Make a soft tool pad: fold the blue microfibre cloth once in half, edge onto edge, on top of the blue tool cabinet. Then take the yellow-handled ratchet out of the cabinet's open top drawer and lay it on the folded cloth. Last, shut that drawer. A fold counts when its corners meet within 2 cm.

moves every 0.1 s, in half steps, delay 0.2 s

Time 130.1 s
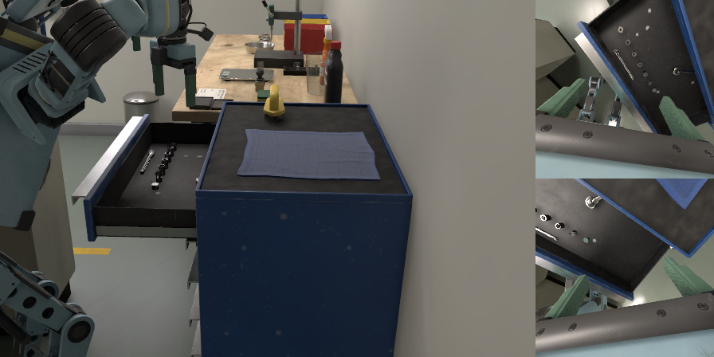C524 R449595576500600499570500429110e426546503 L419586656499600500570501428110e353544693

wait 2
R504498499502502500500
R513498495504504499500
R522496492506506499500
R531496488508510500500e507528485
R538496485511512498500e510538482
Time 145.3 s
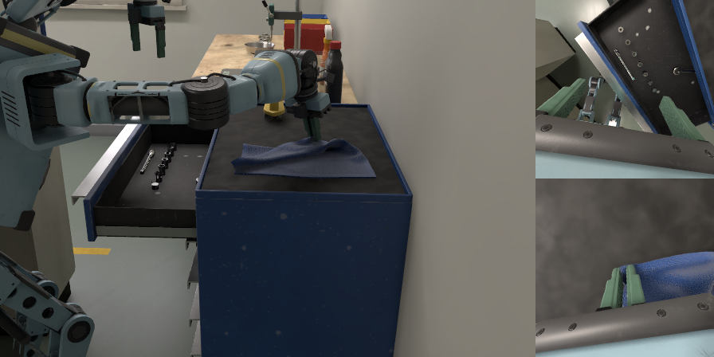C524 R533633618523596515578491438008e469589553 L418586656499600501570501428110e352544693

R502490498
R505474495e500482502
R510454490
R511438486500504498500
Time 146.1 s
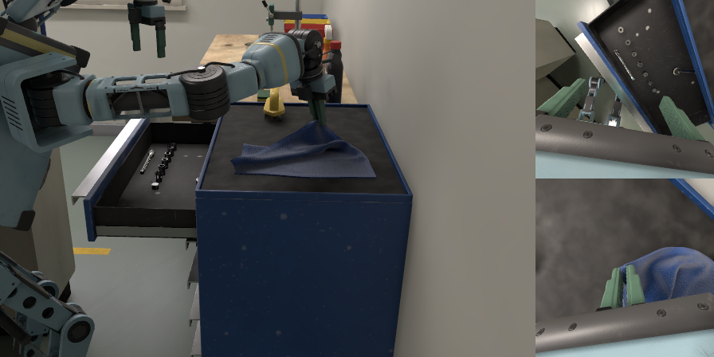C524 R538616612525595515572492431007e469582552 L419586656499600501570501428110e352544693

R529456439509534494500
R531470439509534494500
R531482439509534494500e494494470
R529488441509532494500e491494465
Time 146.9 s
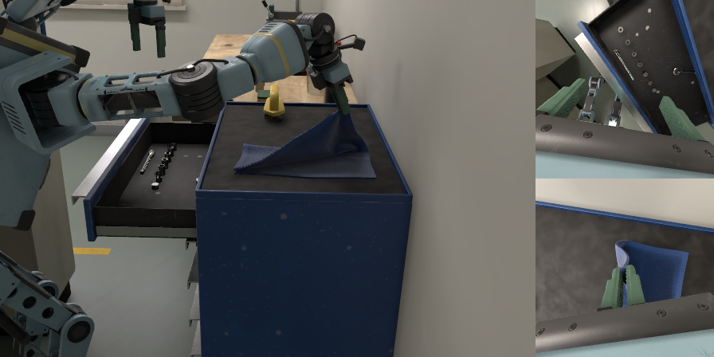C524 R549605588539591513536498407007e466579541 L419586656499600501570501428110e352543693

R500500500
R500500500
hold
hold
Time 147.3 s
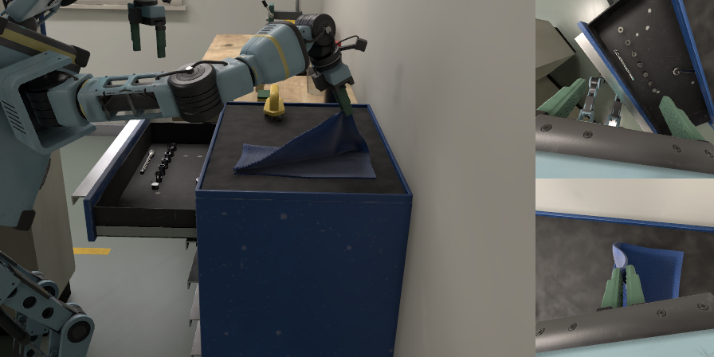C524 R549605587541590513533499405007e466579539 L419586656499600501570501428110e352544693

hold
hold
hold
hold
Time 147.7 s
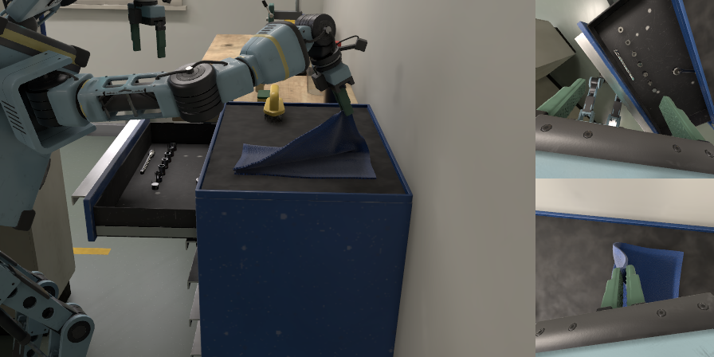C524 R550605587541590513533499405007e466579539 L419586656499600501570501428110e352543693

R506508489500506498500
R513516476503512495500
R523528460508520491500
R527534449510526490500
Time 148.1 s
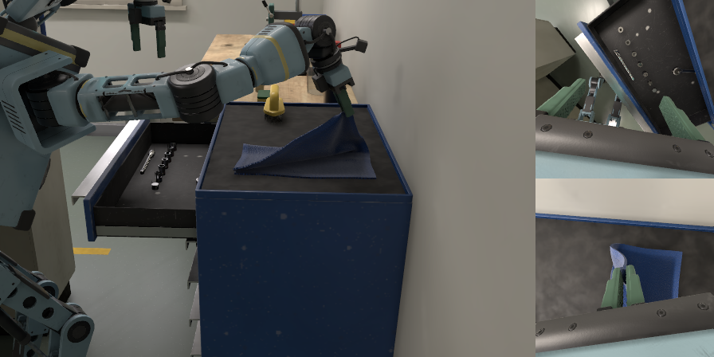C524 R550606585542590512530499405006e466580539 L419586656499600501570501428110e352543693

R531538441510528490500
R530538445508528489500
R530540445509528488500
R527540449508526489500
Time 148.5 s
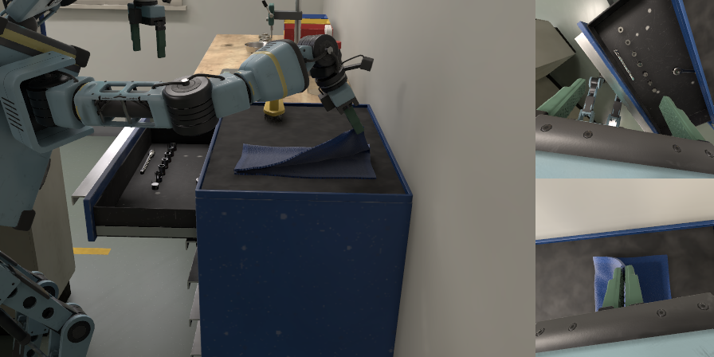C524 R556613574551586509511504401004e464584532 L419586656499600501570501428110e352544693

R517542457506516493500
R506542471503506496500
R502538480
R501532486500502500536
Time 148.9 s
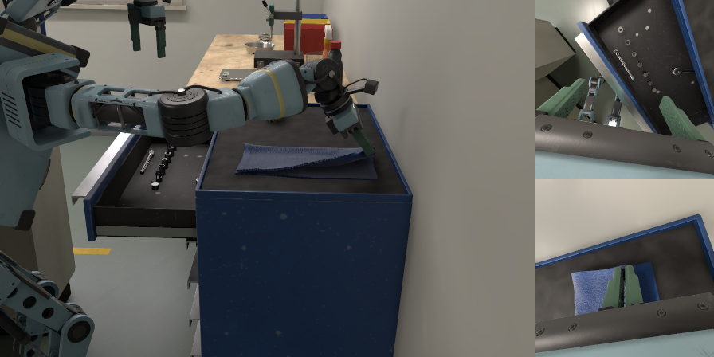C524 R561623563558581505497509400004e461589525 L419586656499600501570501428110e352544693

R500518492
hold
hold
hold
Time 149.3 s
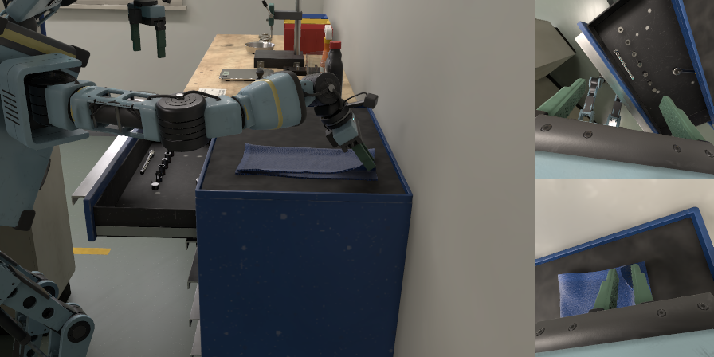C524 R561628561558581505496509400035e461590524 L419586656499600501570501428110e352544693

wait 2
R500498500
R500498498
R500500482494500501500
R497500465489500502500
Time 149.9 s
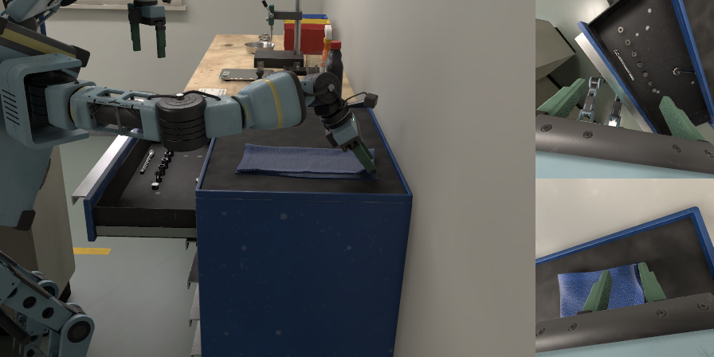C524 R561627561558581505496509400040e461590524 L419586656499600501570501428110e352544693

R488480461490498508500
R473462472490498518500
R452474506494500527500
R435500546499500533500e510486519
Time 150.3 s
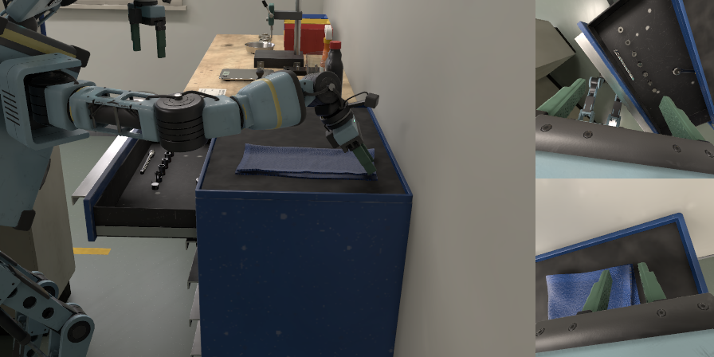C524 R560626556555583500496503400040e460589522 L419586656499600501570501428110e352544693

R427518566500500537500e510488522
R425526574500500537500
R421532575500500537500
R420528569501500535500
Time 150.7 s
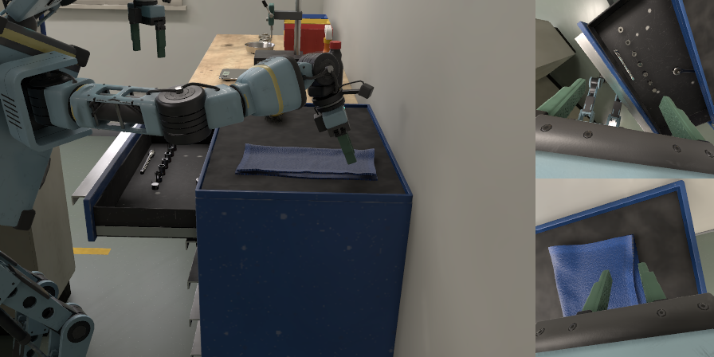C524 R545625564532595499496500400040e462587527 L419586656499600501570501428110e353544693

R414522549501500527500
R410514528501500516500
R410506508502500509500
R410502499
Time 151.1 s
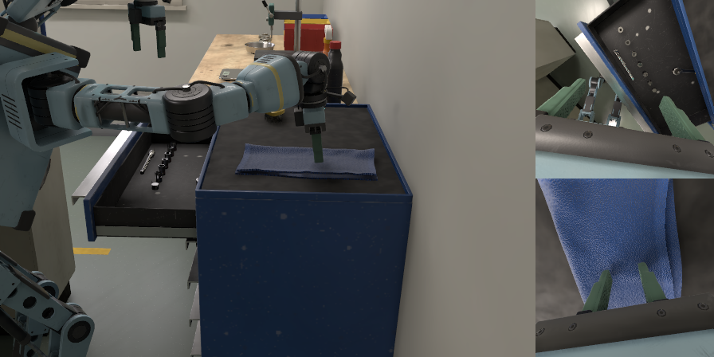C524 R527630577511599499496499400040e462588527 L419586656499600500570501428110e352544693

R411502496
R411502494
R417502487
R426502474
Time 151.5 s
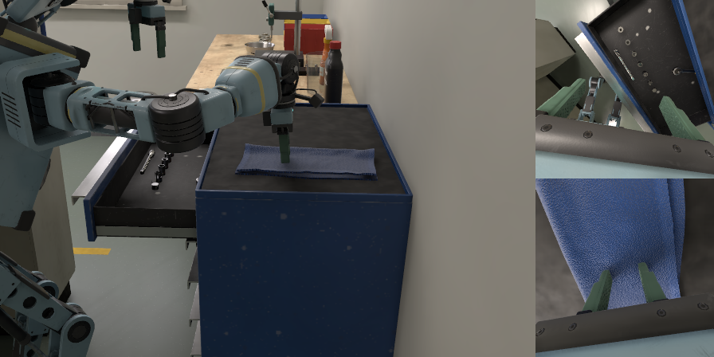C524 R511631577509600500496500400040e458589518 L419586656499600501570501428110e352544693

R448502456
R472500441
R487496434
R495488436
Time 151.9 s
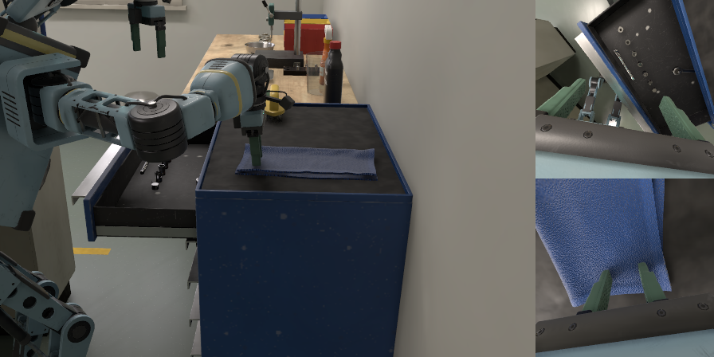C524 R495631572509600500496500400040e450590507 L419586656499600500570501428110e352544693

R499460447
R500434461
R501436476498500500500
R501454486
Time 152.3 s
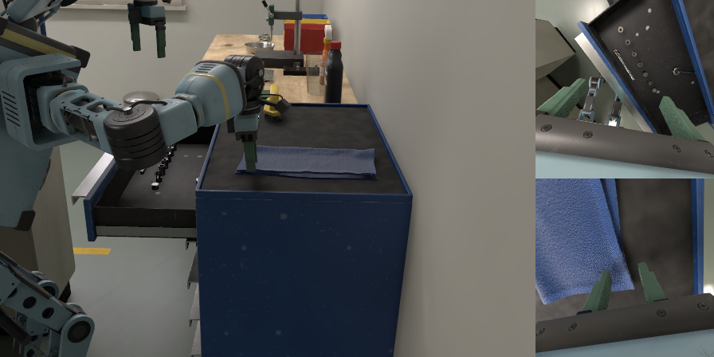C524 R493625558509600500496501400040e442589499 L419586656499600501570501428110e352544693

R501476494
hold
hold
hold
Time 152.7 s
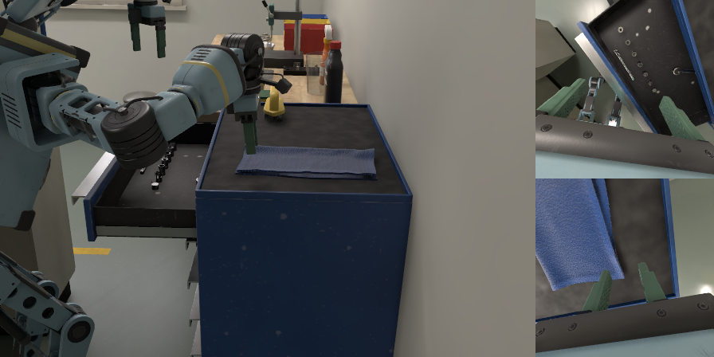C524 R494616555509600500496500400040e443589499 L419586656499600501570501428110e352544693

R500500500
R500496500 L500496500e503506505
R500482500e498484500 L498482500e511510508
R500466500502500498500e496462497 L498466500502500498500e511500506
R500452500e495448495 L498452500e508486500
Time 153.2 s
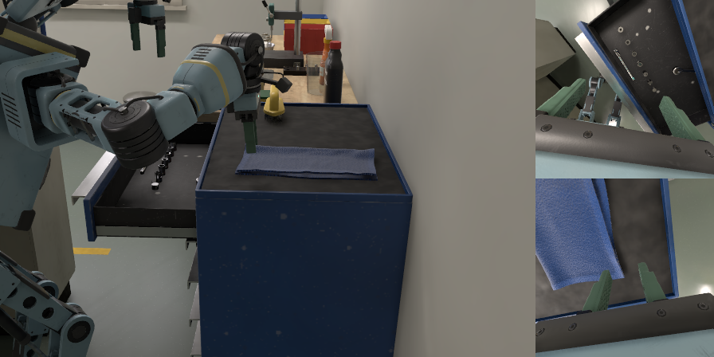C524 R494615555509600500496500400040e443587499 L418584656499600501570501428110e353545694

R498442498e496444497 L498440498e508478493
R500446500e498446498 L498444498e502472492
R500450500500500498500e496446497 L498450500500500498500e498464491
R500456500e495448497 L500456500e494464489
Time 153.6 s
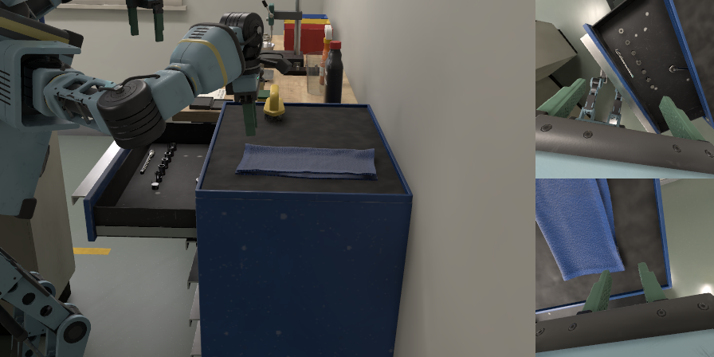C524 R493603555510600501496501400040e442576499 L418571655500600502570501428110e355540693

R500452500e496450497 L500454500e493462484
R500456500e498454500 L500458500e492462480
R500460500e498458500 L500462500e492466478
R502470500500500502500e500464502 L502472502500500502500e491472476
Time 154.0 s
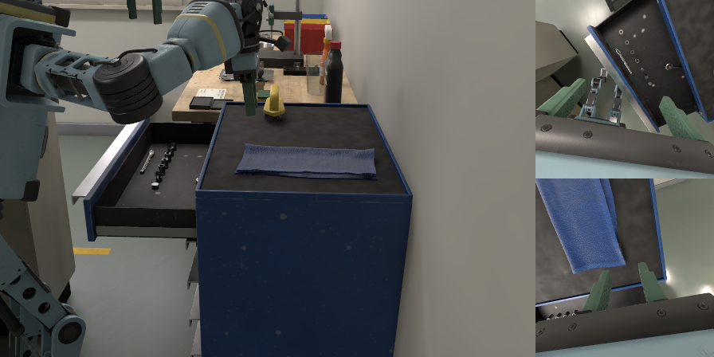C524 R493593555511599501496501400040e442567498 L418562655501600502569501428110e354534691

R502488502e501478504 L505490505e494486478
R502506502497500504500 L505508505497500504500e502506490
L504508503
L502504502
